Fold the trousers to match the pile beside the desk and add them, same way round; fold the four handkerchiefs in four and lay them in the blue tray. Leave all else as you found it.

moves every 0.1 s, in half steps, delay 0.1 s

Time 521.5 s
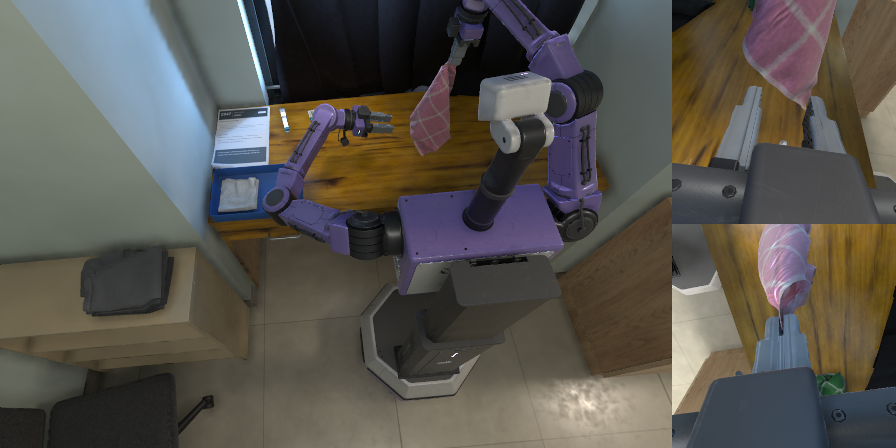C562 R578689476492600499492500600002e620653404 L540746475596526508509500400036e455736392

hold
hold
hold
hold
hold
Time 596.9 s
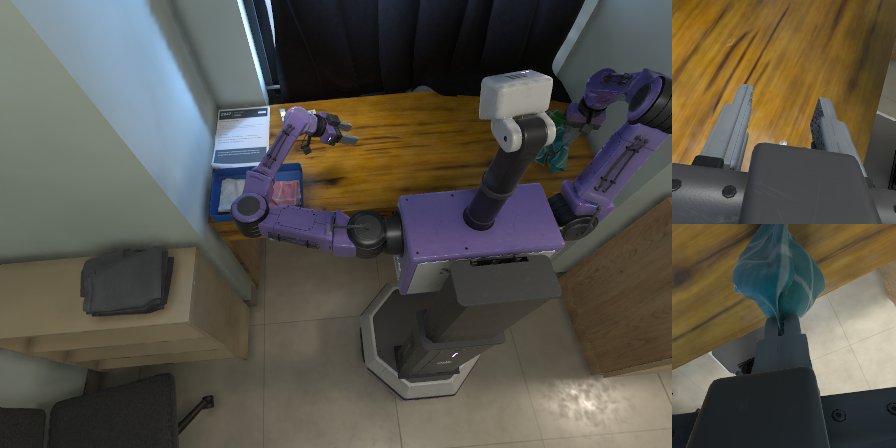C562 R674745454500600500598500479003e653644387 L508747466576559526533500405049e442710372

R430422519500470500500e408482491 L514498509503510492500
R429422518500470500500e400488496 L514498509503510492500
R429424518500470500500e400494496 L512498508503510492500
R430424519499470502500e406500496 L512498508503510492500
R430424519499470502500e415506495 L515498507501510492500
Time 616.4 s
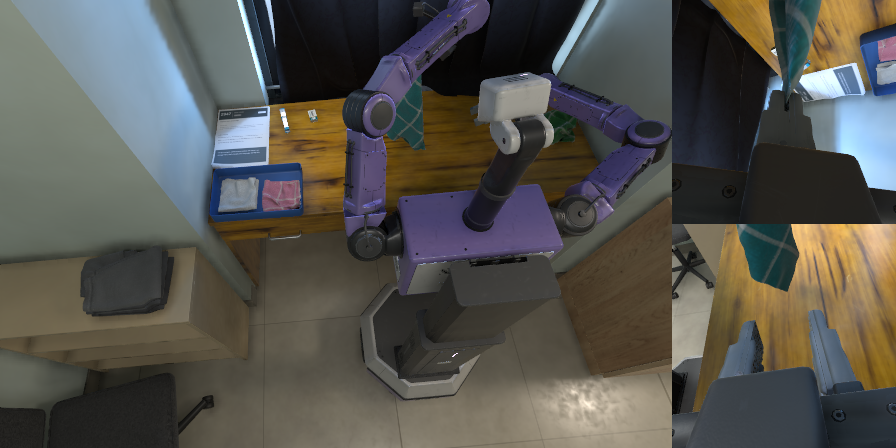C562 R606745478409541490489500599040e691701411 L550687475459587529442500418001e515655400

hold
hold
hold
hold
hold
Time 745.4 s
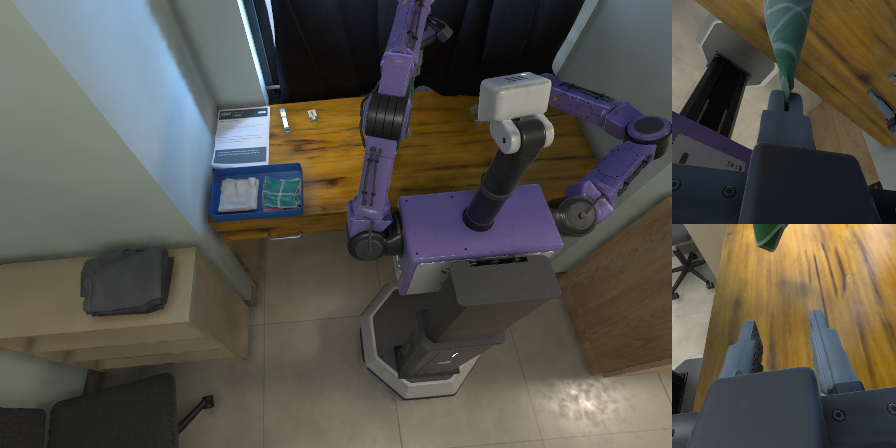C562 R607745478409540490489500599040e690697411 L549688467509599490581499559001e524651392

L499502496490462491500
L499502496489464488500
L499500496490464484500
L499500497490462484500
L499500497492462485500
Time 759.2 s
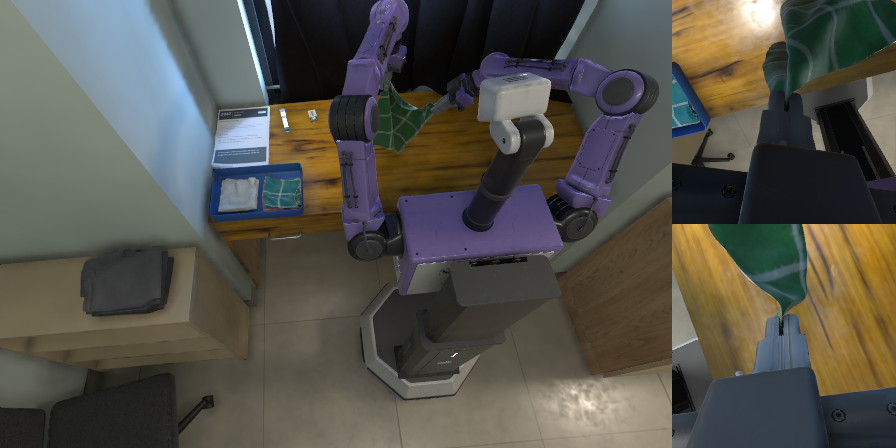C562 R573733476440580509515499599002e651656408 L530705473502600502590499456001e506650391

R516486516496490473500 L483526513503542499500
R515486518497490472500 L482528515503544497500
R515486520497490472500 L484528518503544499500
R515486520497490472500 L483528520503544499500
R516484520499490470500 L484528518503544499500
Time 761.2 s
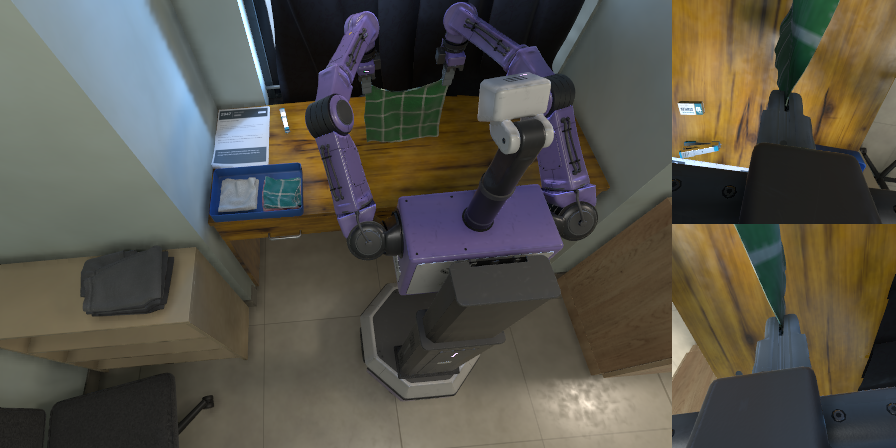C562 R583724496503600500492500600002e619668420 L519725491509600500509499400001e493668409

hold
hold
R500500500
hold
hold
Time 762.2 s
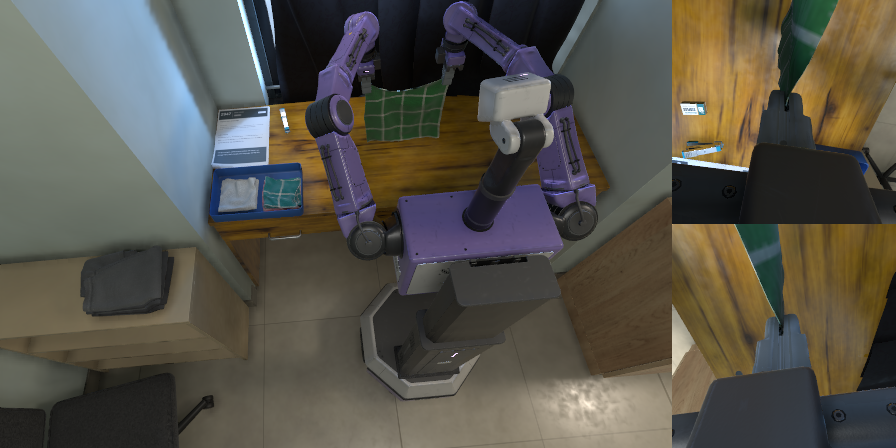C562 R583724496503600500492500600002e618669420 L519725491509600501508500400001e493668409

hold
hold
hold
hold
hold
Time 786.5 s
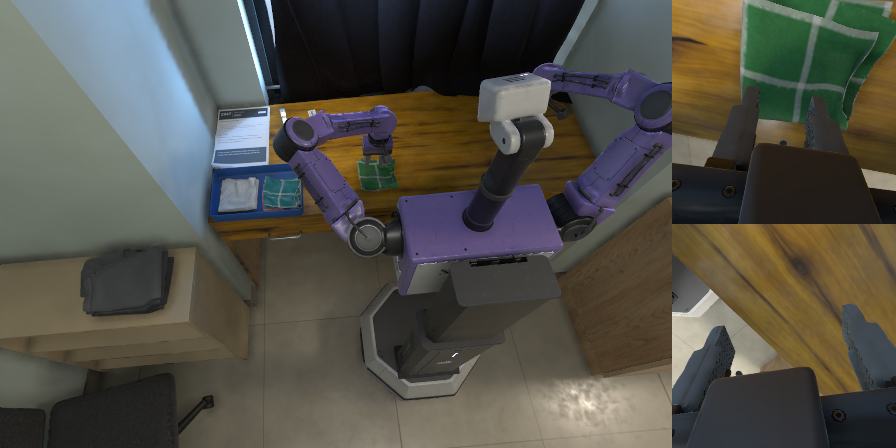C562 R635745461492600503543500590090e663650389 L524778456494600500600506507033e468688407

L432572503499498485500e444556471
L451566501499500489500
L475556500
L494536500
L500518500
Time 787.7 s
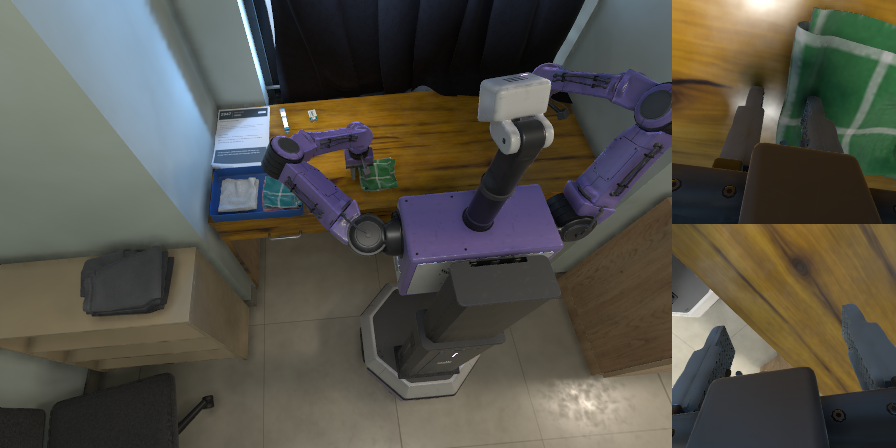C562 R635745461492600503543500590090e663649390 L513794457503600499600497508033e461697404

L500504500
L500506500
L500508500
hold
hold
L498504499
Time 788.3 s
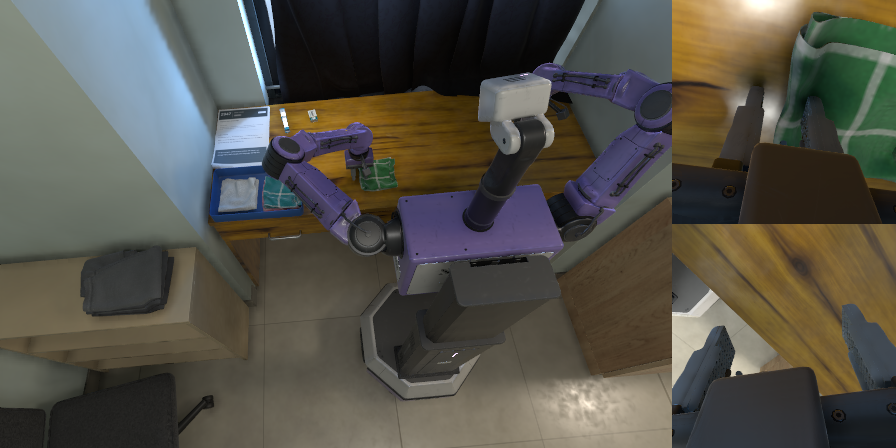C562 R635745461492600503543500590090e663649390 L513795457503600500600497508033e462697404

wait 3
L500504500
L502506501500500500500
L504504501500500500495
L504504501501500498500
L506504500501500498494
L506504500
L506504500501500498495
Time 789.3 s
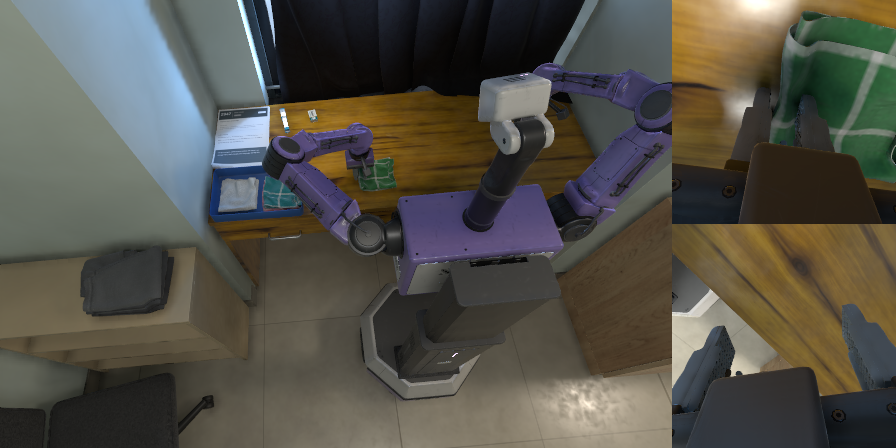C562 R635745461492600503543500590090e663649390 L514795457504600500600496508023e462697404

L508504501
L508504501499500497494
L511504499
L508504501498500499494
L506504500500500500494
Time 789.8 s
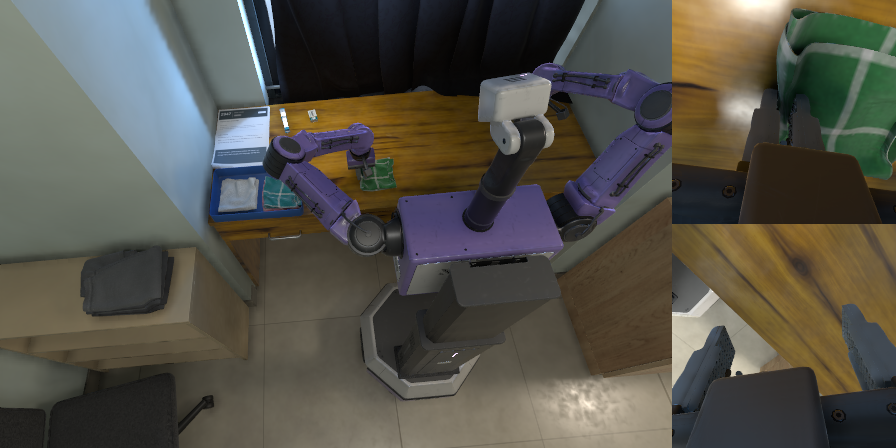C562 R635745461492600503543500590090e663649390 L515795457505600500600495508012e462698405

hold
L501506498
hold
hold
L501504498
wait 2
L500506500
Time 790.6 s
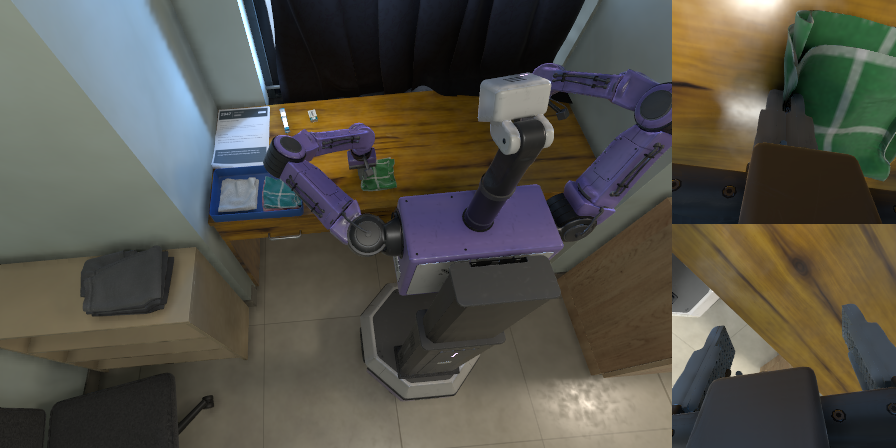C562 R635745461492600503543500590090e663649390 L516795457505600500600495508004e462697405

hold
hold
hold
hold
L501504498
hold
hold
L500506500
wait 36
L500502500
hold
hold
hold
hold
hold
hold
L487498494501506492500
L476496490499512483500
L464492488500516475495
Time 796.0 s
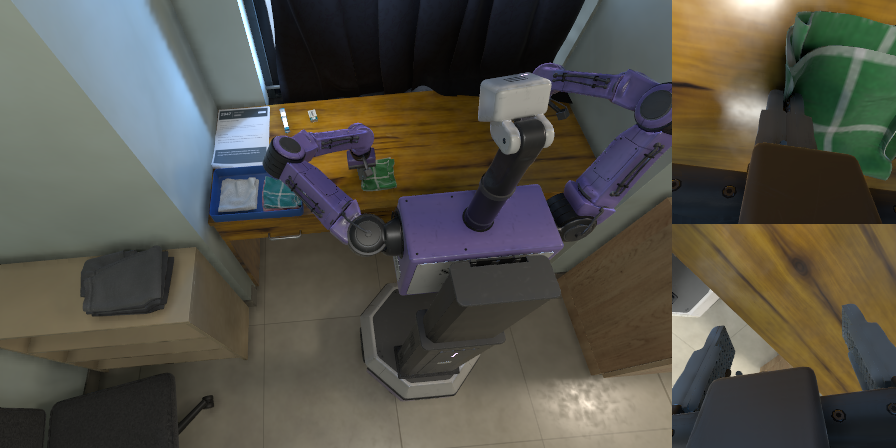C562 R635745461492600503543500590090e663649389 L515795456507600500600493506003e462697405

L460488487501516473500
L456488481501510471500
L449486475500506468500
L445486469499502466500
L441486468499500464500
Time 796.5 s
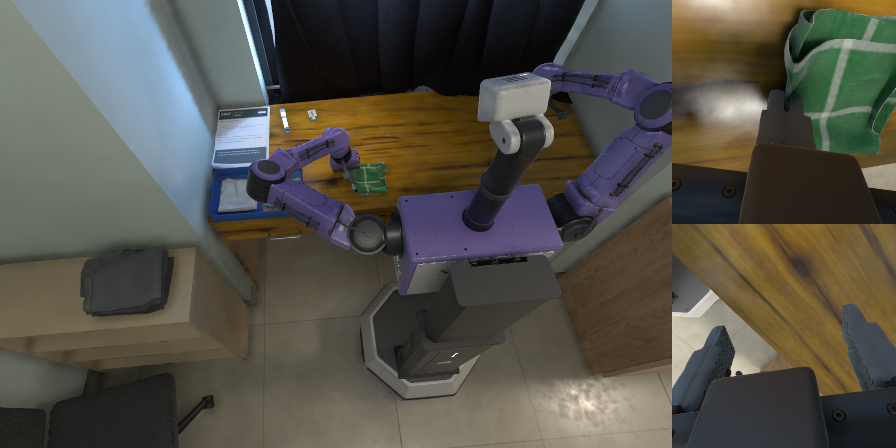C562 R635745461492600503543500590090e663649390 L506792453528596499596472498002e451703391

L441486468499500464500
L441486468499498466500
L446486472500494468500
L453486478499490472500
L456486481500486475500
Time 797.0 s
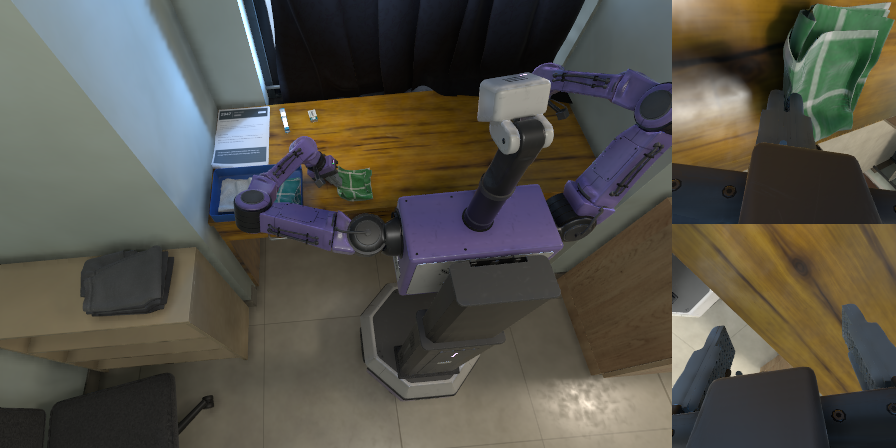C562 R635745461492600503543500590090e663649390 L493789445553585501585447500002e442711370

L461486485501484479500
L472490489501488485500
hold
hold
hold
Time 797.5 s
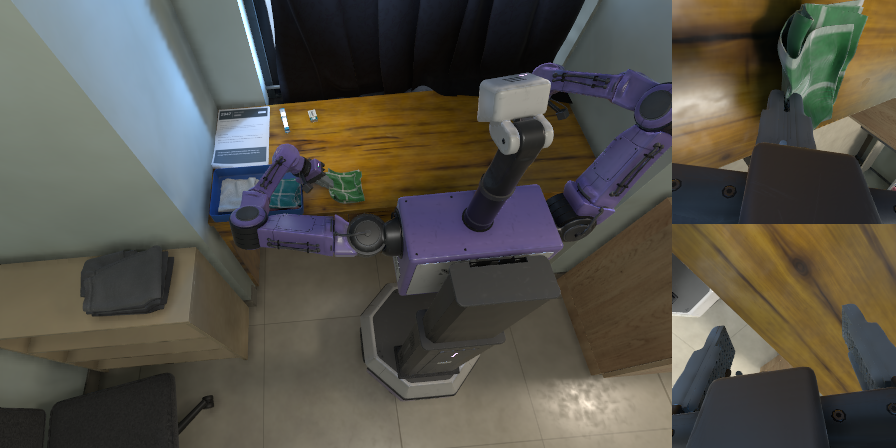C562 R635745461492600503543500590090e663649390 L487787443561579505579439506002e441713363

hold
hold
L472486495500500487500
L444474492502500475500
L432468490502500473500
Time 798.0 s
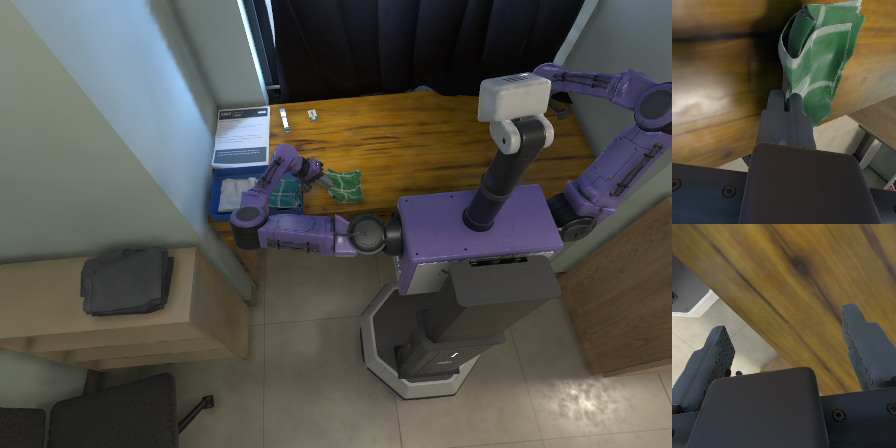C562 R635745461492600503543500590090e663649390 L484785443565576505575434506002e441713362

L437470492501500477500
L445472494502500482500
L449470496501500484500
L447464495501500484500
L442458496501500485500
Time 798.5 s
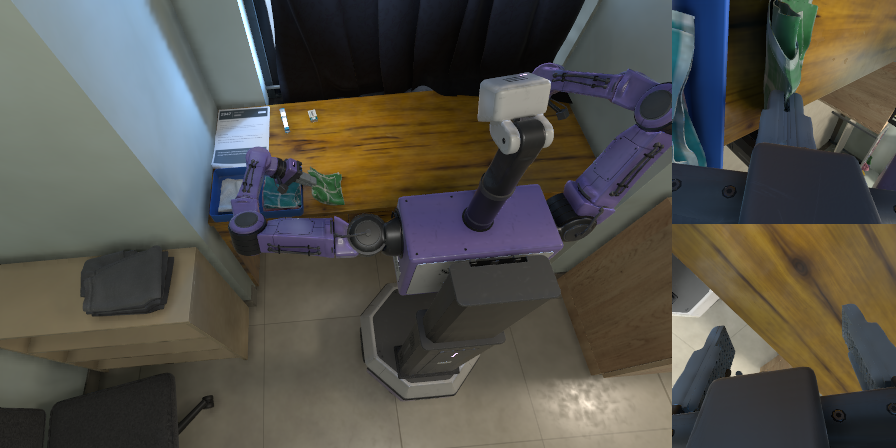C562 R635745461492600503543500590090e663649390 L471779441576565506565424505002e441714360

L439466494499500489500
L437480494
L439494494
L439500494
L440506497499500502500
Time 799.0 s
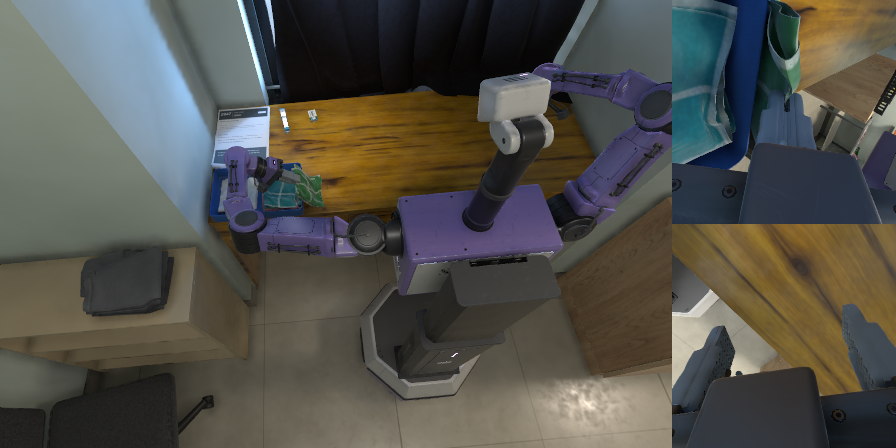C562 R635745461492600503543500590090e663649390 L458774440579561506561421505002e441713362

L441510495501500504500
L442514496
L442514496500500506500
L442518496499500510500
L442522496499500515500
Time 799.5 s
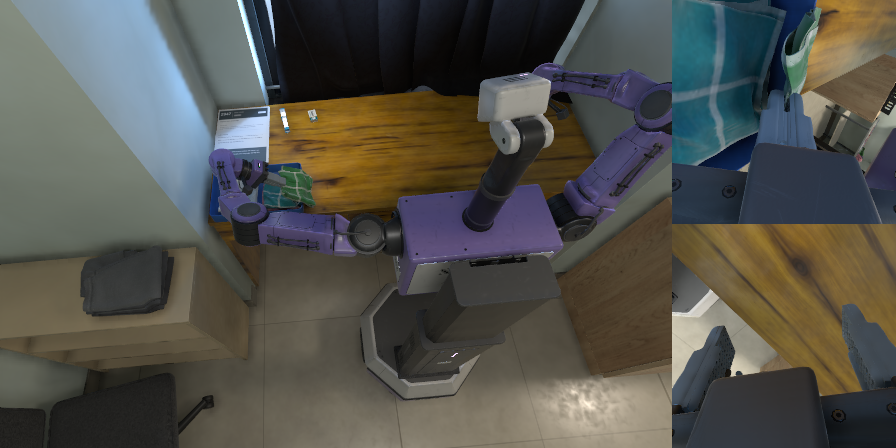C562 R635745461492600503543500590090e663649390 L445777439577564506564423505002e441712367

L442524496499500516500
L444524496498500518500
L451524496498500518500
L461524498498500518500e502506507
L467524498498500518500
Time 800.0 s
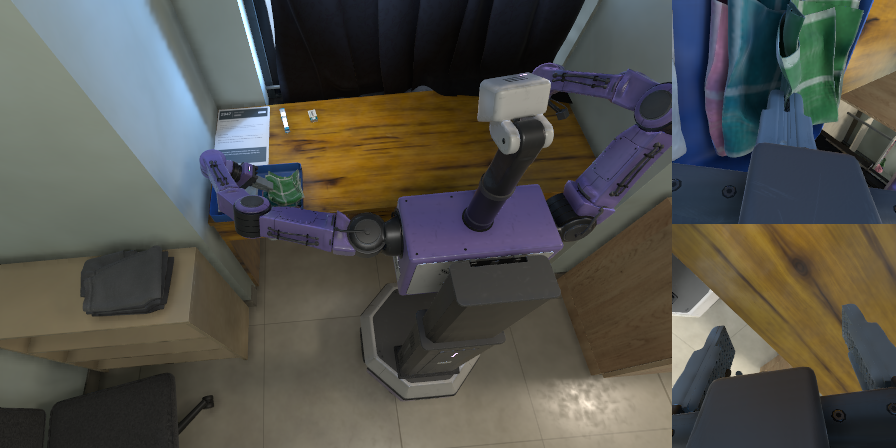C562 R635745461492600503543500590090e663649390 L435782438569572505572431506002e442712371

L472522497499500516500
L479514499500500513500
hold
hold
hold
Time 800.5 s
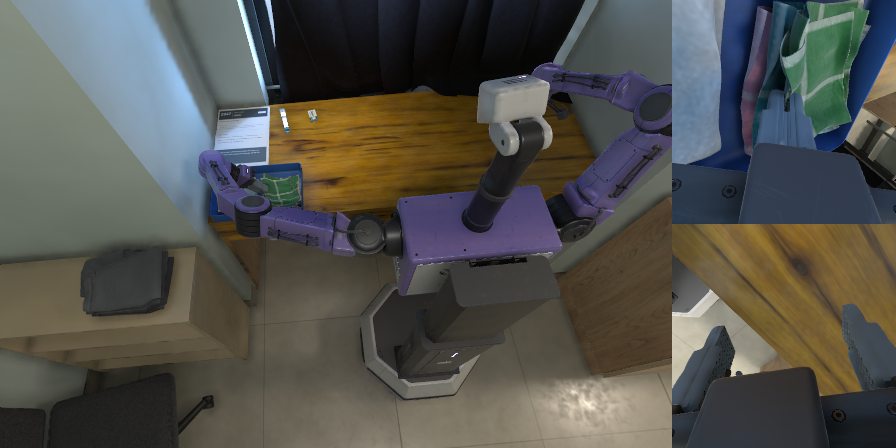C562 R635745461492600503543500590090e663650389 L430785438562579505578438506002e442713371

hold
L498504499498500512500
L496508499496500524516
L496508501497500528500
L496504501499500527500
L496502499498500525500
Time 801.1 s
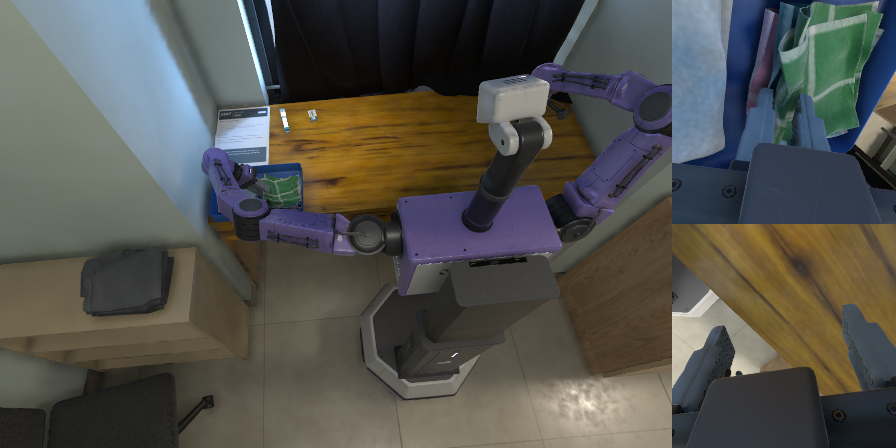C562 R635745461492600503543500590090e663650389 L429786438552585504585448507018e441712367

L496500499498500525500
L490500499497500528500
L485500499498500531500
L481502500499500534500
L481498500499500534504
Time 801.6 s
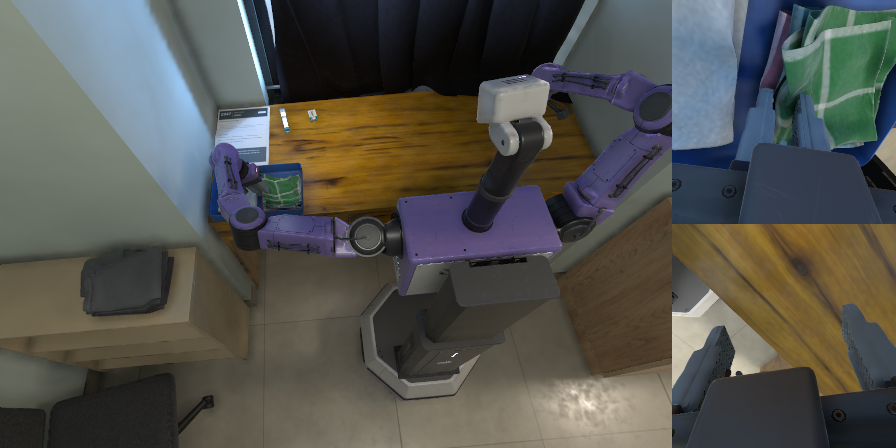C562 R635745461492600503543500590090e663650389 L427787438533594502594467508018e441713361

L486482497498500531500
L492464497497500528500e499500477
L499450496498500527500e499500477
L506446494499500523540
L519446487498500518540
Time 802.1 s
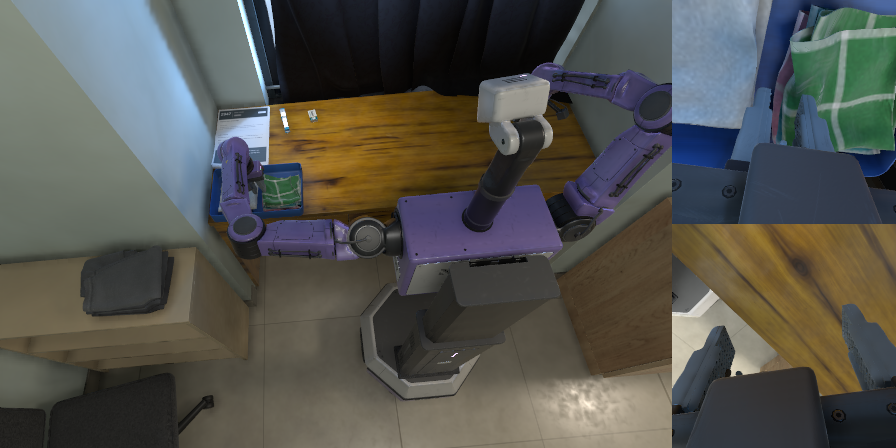C562 R635745461492600503543500590090e663650389 L425782437514599501599486508022e440714357

L531448477498500512537
L539448471499500510500
L544448468499500508500e502518461
L547450467497502508500e503512465
L544452468498502506500
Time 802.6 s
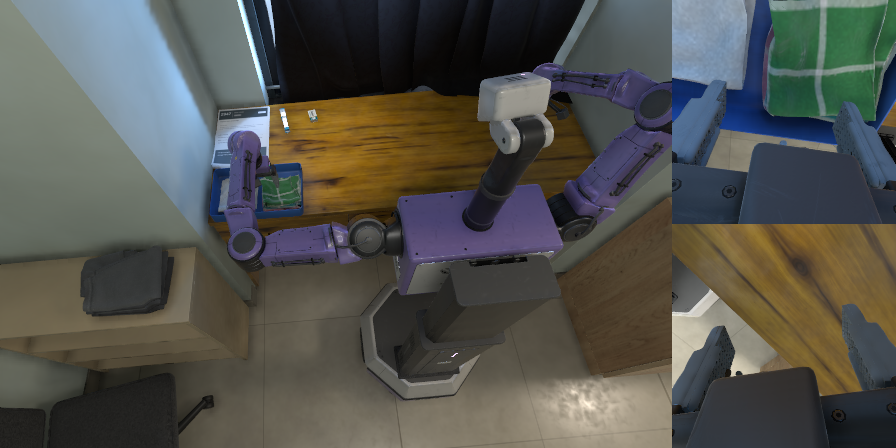C562 R635745461492600503543500590090e663649390 L431770433503600501600497509089e441718349

L531466477
L516482489499500502500
L506496496
L503500499498500499500
hold
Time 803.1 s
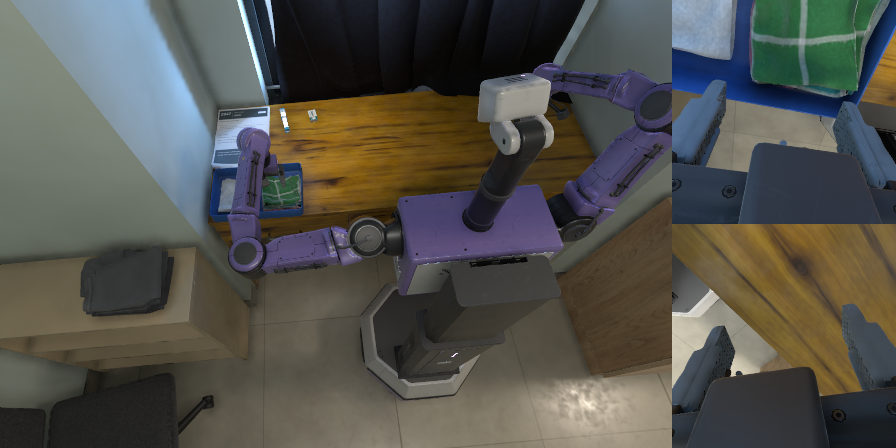C562 R635745461492600503543500590090e663650389 L437764428499600500600501508089e441719345

L500500500
L502486494500500500505
L508462482
L512438470
L514424465
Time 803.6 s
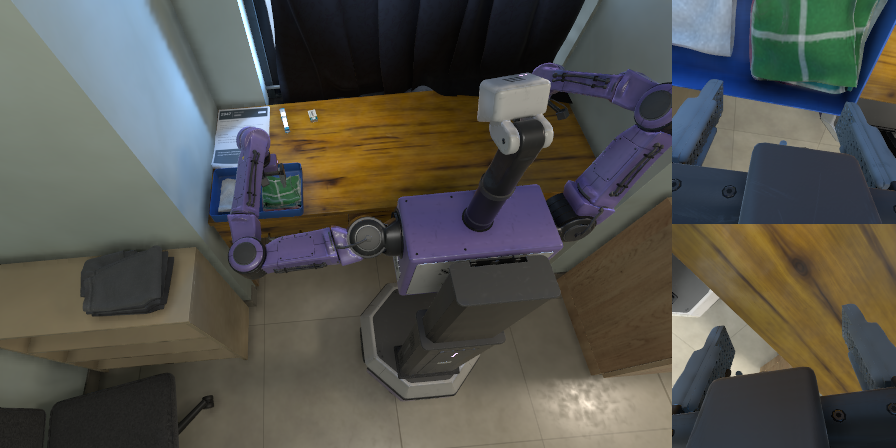C562 R635745461492600503543500590090e663650389 L438761427500600500600500508094e442720344

L514422463
L514422465
L514422465
L514422465
L514420463
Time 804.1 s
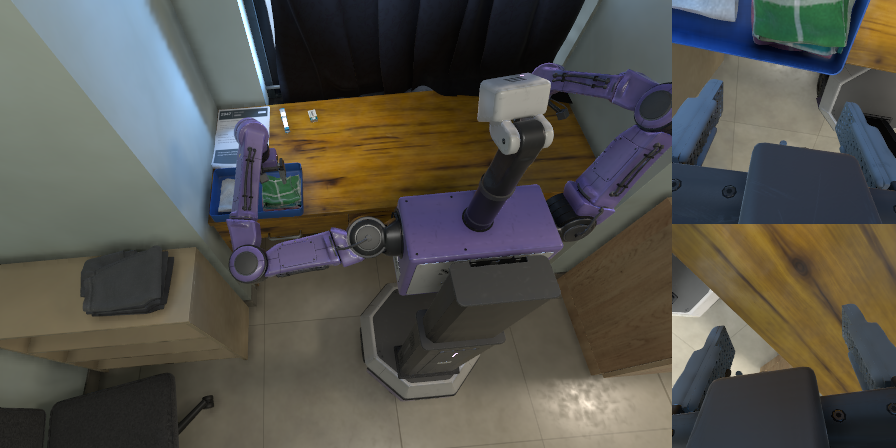C562 R635745461492600503543500590090e663650389 L441746420500600500600500508094e442719341

L514420463
L512436470e499468489
L508460482e501474492
L504484493
hold
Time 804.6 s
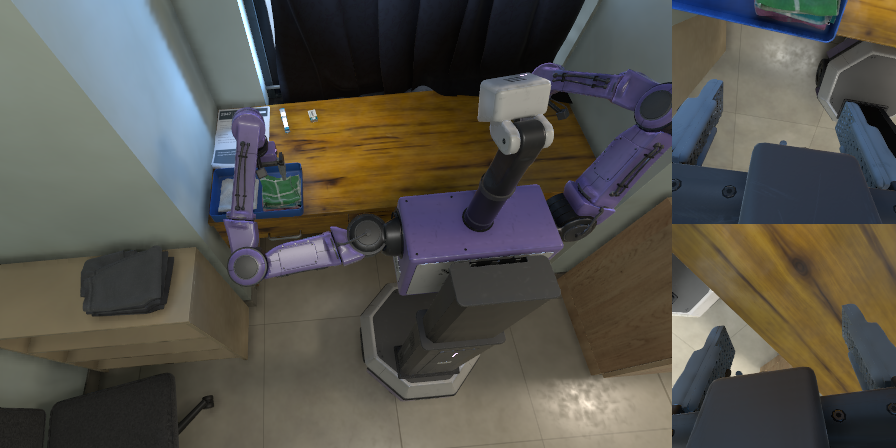C562 R635745461492600503543500590090e663649390 L443731413500600500600500508094e442714338

hold
hold
hold
hold
hold
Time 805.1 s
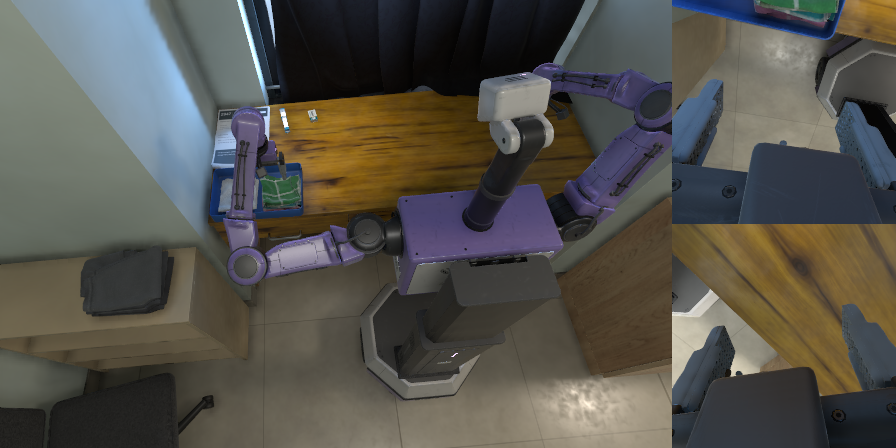C562 R635745461492600503543500590090e663649390 L444730413500600500600500508094e442714338

hold
hold
hold
hold
hold
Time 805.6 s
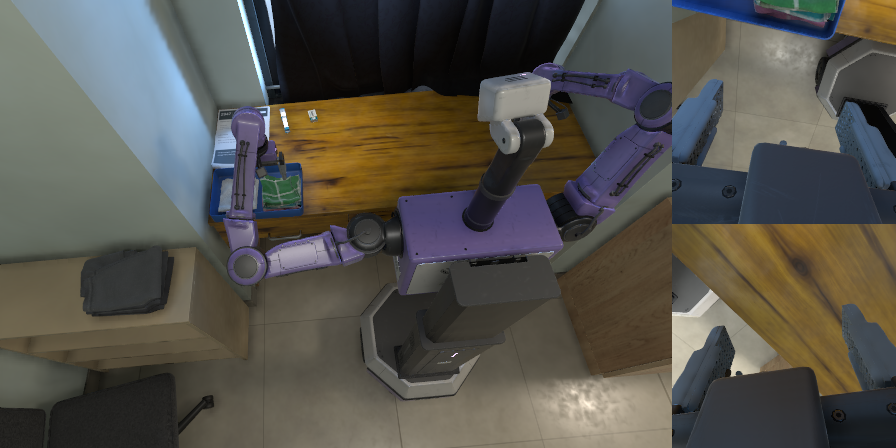C562 R635745461492600503543500590090e663649390 L444730413500600500600500508094e442714338

done
